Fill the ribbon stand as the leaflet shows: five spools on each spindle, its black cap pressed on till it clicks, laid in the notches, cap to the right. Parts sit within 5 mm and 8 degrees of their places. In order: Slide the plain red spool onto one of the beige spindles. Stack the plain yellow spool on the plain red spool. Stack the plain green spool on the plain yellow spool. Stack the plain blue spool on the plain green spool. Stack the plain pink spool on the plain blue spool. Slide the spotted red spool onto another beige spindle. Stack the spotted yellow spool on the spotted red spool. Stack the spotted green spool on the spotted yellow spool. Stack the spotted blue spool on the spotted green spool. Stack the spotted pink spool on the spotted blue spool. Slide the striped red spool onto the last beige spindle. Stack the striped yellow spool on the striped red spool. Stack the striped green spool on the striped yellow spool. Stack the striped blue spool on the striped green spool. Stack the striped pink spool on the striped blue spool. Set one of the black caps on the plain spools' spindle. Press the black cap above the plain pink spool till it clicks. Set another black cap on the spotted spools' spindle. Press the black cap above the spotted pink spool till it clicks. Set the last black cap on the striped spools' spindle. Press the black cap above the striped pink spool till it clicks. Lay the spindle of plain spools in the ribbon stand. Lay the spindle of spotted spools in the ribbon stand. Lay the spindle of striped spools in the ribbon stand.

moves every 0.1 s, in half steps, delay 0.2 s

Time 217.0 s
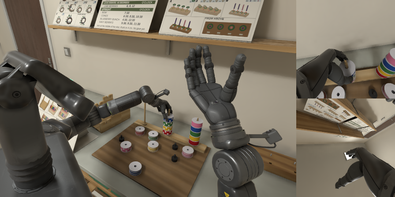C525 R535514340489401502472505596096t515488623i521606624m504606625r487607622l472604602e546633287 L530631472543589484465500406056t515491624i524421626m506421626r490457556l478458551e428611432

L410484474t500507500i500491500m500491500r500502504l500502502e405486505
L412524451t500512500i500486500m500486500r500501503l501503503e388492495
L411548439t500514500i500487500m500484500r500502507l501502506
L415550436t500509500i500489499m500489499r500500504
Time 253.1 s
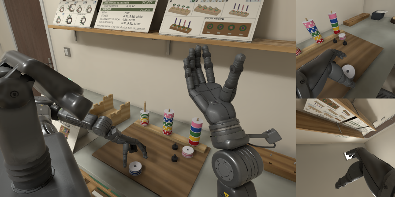C525 R534514340489401502472505596096t515488623i521606624m504606625r487607622l472604602e546633287 L486650402526588461416500445092t515507624i524400626m506400625r490459566l478461560e377596425

hold
L503498500
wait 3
L502512499t500495500i500504500m500506500
L502526499t500490500i500510500m500511500
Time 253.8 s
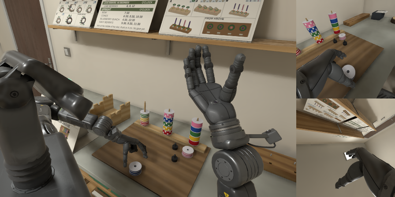C525 R534514340489401502472505596096t515488623i521606624m504606625r487607622l472604602e546633287 L487650403526588461416500445092t515507624i524400626m506400625r490459566l478461560e378596425

L499542498t500490499i500510499m500512500
L500548497t500490499i500509499m500512500
L500542497t500489500i500510500m500512500
L502526499t500496500i500502500m500501500
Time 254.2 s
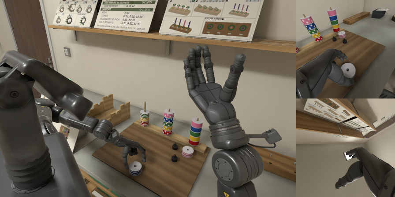C525 R534514340489401502472505596096t515488623i521606624m504606625r487607622l472604602e546633287 L487656403526588461416500445071t515497624i524410625m506411625r490459566l478461560e378598425

L502510499t501486500i500507500m500505499r500500498l501499498
Lt502475497i499512499m500510498r500500497
Lt502466493i499517498m500517496r500500497l501499497
Lt502471493r500500497
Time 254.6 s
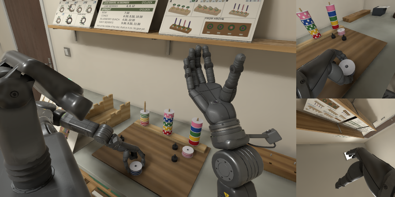C525 R534514340489401502472505596096t515488623i521606624m504606625r487607622l472604602e546633287 L487661403526588461416500445054t515487624i524417625m506418625r490459565l479461559e379602425

Lt501473494i499515498m500516497r500500497l500500498
L502494499500498500500t501477495i499513498m500514497r500500497l500500498
L500476497500494500500t501480497i499511499m499512498r500500497l500500498
L500452500500486500500t501484497i499509499m499510498r500500497l500499498
L502426514501478502500t501486498i499507500m500508499l500499498
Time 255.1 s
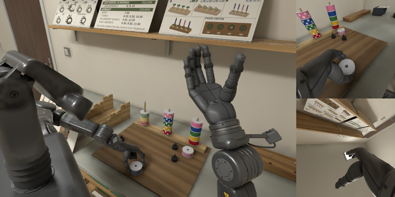C525 R534514340489401502472505596096t515488623i521606624m504606625r487607622l472604602e546633287 L487661403526588461417500445052t515486624i524419625m507419625r490459561l479460556e379602425

L502412533501472502500t500488499i499506500m500507499r500499497l500499498
L505422561500468500500t500489499i499505500l500499498
L509440584500466500500l500499498
L509452597501466502500t501487499r499499499
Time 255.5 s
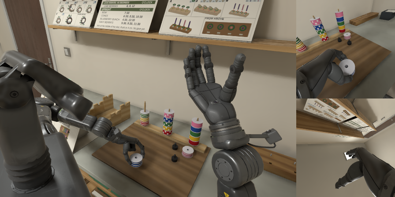C525 R534514340489401502472505596096t515488623i521606624m504606625r487607622l472604602e546633287 L487648406530589465425500434053t515487624i524419626m506419625r490459558l478459553e377596425

L510452599501468502500t501486499i499506500m500508499
L510452599501468502500i500506499r500499499
L510452599501468502500r500499499e519512510
L509452597501466502500t500486498e526518512
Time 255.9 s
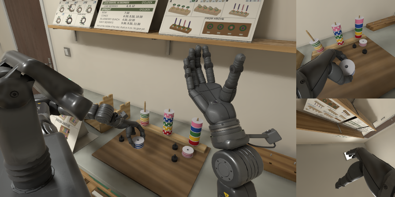C525 R534514340489401502472505596096t515488623i521606624m504606625r487607622l472604602e546633287 L489637425537589473442500418053t515487624i524419626m506419625r490458556l478458551e377593426

L509450597501466502500
L510452596501466502500
L510452596501468502500
L510452599503466500500
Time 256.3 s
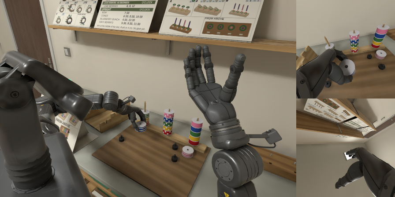C525 R534514340489401502472505596096t515488623i521606624m504606625r487607622l472604602e546633287 L491628446542589483463499407053t515487624i524419625m506419625r490457556l478458551e383597428

L509452597503466500500
L510452596501466502500
L512452597501466502500
L510458599503468500500t501487499
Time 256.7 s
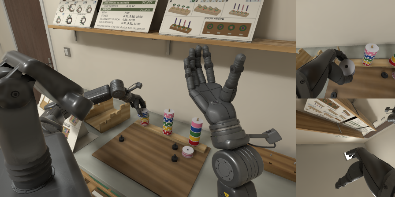C525 R534514340489401502472505596096t515488623i521606624m504606625r487607622l472604602e546633287 L493619467544589493485499401053t515487624i524419625m506419625r490457556l478458551e394603431

L509468594503468500500
L506484576503474500500
L506496553504482502500
L502502524
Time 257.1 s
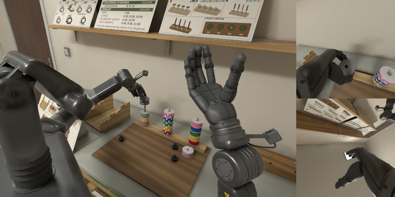C525 R535514340490401502472505596096t515488623i521606624m504606625r487607622l472604602e546633287 L495611487544590502508499400053t515487624i524420625m506419625r490457556l478458551e410604434

L501500507503496500500
hold
hold
hold
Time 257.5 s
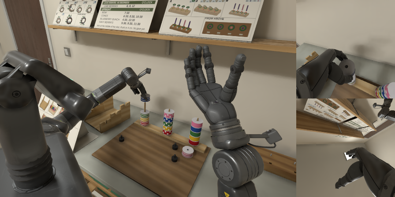C525 R535514340489401502472505596096t515488623i521606624m504606625r487607622l472604602e546633287 L495611495543590507516500401053t515487625i524420625m506419625r490457556l478458551e415603435

hold
L499496496
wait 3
L499502496498500501500
L498508494497500503500
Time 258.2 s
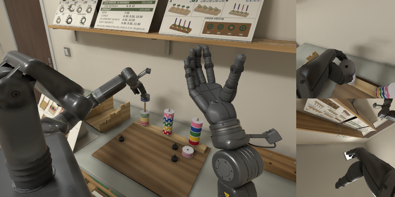C525 R535514340489401502472505596096t515488623i521606624m504606625r487607622l472604602e546633287 L495611495543590507516500401053t515487625i524420625m506419625r490457556l478458551e415603435

L500516494
L499520496
L500524497
L499524498
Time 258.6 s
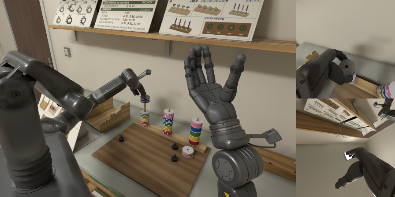C525 R535514340489401502472505596096t515488623i521606624m504606625r487607622l472604602e546633287 L495614494542591506516499401053t515487625i524420625m506419625r490457556l478458551e415604435

L500516497
hold
hold
L499512496
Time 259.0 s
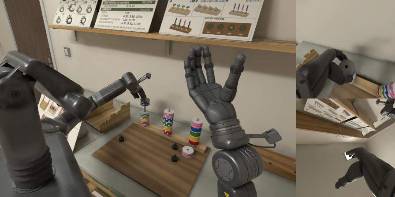C525 R534514340489401502472505596096t515488623i521606624m504606625r487607622l472604602e546633287 L495618494542590506516499401053t515487625i524420625m506419625r490457556l478458551e413606434

L499528496e487506498
L499548496e483512496
L500554497
L499550498
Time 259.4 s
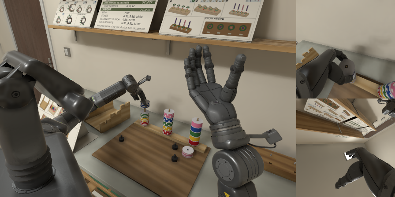C525 R535514340489401502472505596096t515488623i521606624m504606625r487607622l472604602e546633287 L495622494542590506516499401053t515487625i524420625m506419625r490457556l478458551e412607434

L499530498
L499512496
L499502496
hold
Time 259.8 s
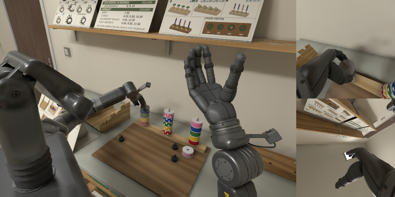C525 R535514340489401502472505596096t515488623i521606624m504606625r487607622l472604602e546633287 L495631494542591506516499401053t515487625i524420625m506419625r490457556l478458551e410610433

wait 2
L500498497t500493499i499503500m500504499
L497496497t500499500i500501500m500501500
L485480494t500501500i500499500m500499500
L471458490t500501500i500498500m500498500
L457442474t500502500i500497500m500497500
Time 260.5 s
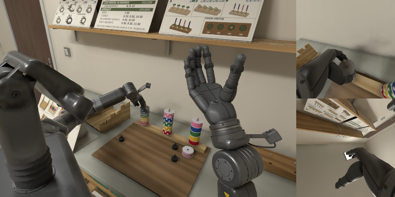C525 R535514340489401502472505596096t515488623i521606624m504606625r487607622l472604602e546633287 L495632494542590506516499401054t515488624i524419625m506419625r490457556l478458551e410610433

L453440451t500503500i500497500m500497500
L478470422t500508500i500492500m500492500r500500503l501502502
L511506402t500512500i500488500m500488500r500501504l501502503
L539530394499500498500t500515500i499489501m500486500r500502507l501502506e503514497
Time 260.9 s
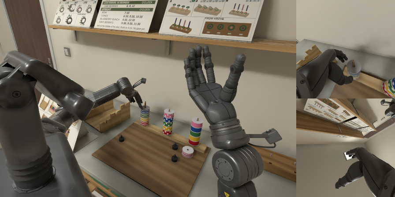C525 R534514340489401502472505596096t515488623i521606624m504606625r487607622l472604602e546633287 L488622490542590507516499401059t515490624i524416625m506416625r490457556l478458551e402606433

L550534398t500510500i500491500l500501505
L558534404i500495500r500500504l500501503
L567536409500502500500r500500502l500500502
L575534418502502499500r500500502l500500502
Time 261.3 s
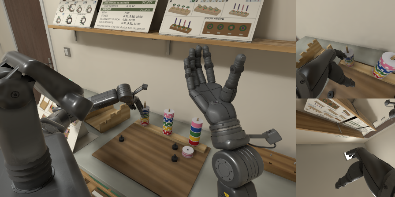C525 R535514340489401502472505596096t515488623i521606624m504606625r487607622l472604602e546633287 L493626470543590507517500401089t515506625i524403626m506401626r490459562l479461556e402608432

L583534425
L588534434500500497500
L593534440r500501501e592530482
L597534447
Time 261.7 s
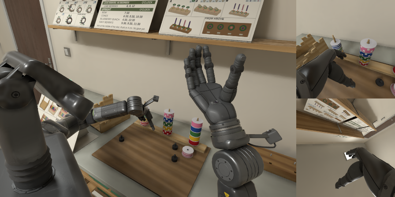C525 R535514340489401502472505596096t515488623i521606624m504606625r487607622l472604602e546633287 L507633453544590507516500401092t515507625i524400626m506400626r490459565l478461559e416617431

L599530453
L600532454500500497500
L600532457
L600532457
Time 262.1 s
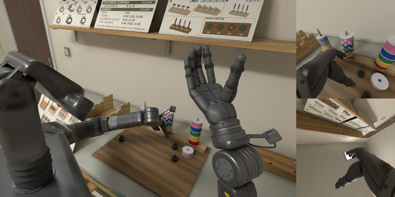C525 R535514340490401502472505596096t515488623i521606624m504606625r487607622l472604602e546633287 L527641443544589507516499401092t515507625i524400626m506400626r490460566l478461559e436623426

L595528461502500499500e584500457
L575522468e562496465
L547512481
L522506489500500497500
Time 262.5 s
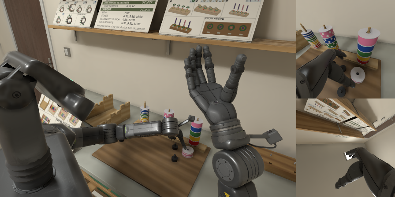C525 R535514340490401502472504596096t515488623i521606624m504606625r487607622l472604602e546633287 L548648435545589507516499401092t515507625i524400626m506400626r490460566l478461559e454625417

L509502495
hold
hold
hold
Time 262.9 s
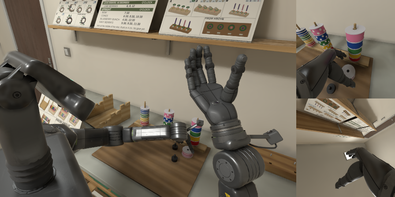C525 R535514340490401502472504596096t515488623i521606624m504606625r487607622l472604602e546633287 L555650432546588507516500401092t515507625i524400626m506400626r490460566l478461559e460625414

hold
hold
L497498500
L496498501
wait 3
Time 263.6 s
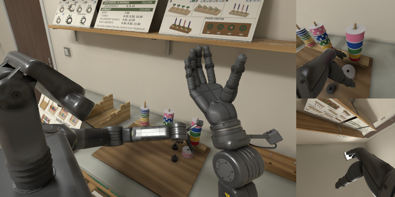C525 R535514340489401502472504596096t515488623i521606624m504606625r487607622l472604602e546633287 L555650432546588507516500401092t515507625i524400626m506400626r490460566l478461559e460625414

L499510498t500496500i500505500m500505500
L497526500t500490500i500511500m500511500
L497542500t500490500i500511500m500511500
L497548500t500491500i500510500m500512500
L499538498t500490500i500511500m500512500
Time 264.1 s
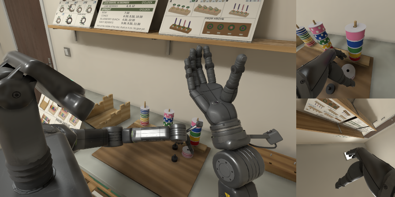C525 R535514340489401502472504596096t515488623i521606624m504606625r487607622l472604602e546633287 L554653432546588507516500401082t515502625i524406626m506405626r490460566l478461559e459626414

L499526498t500490500i500509500m500505500
Lt500491500i500504500m500505500
L497502500t500498499i500501499m500503499
Lt500486499i499508499m500510498r500499498l501500498
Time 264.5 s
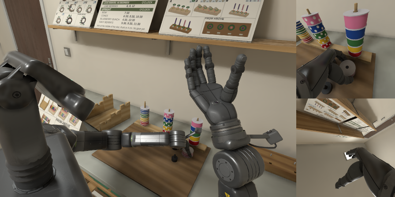C525 R535514340490401502472505596096t515488623i521606624m504606625r487607622l472604602e546633287 L554661432546588507516500401056t515490625i524419626m506419626r490460566l478461559e458629412

Lt501474496i498515498m500515496r500500497
Lt501472495r500500497l501499497
L499494498t501472495i499515498m500515497r500500497
L499474498t500476496i499513498m500514497r500500497l501500498
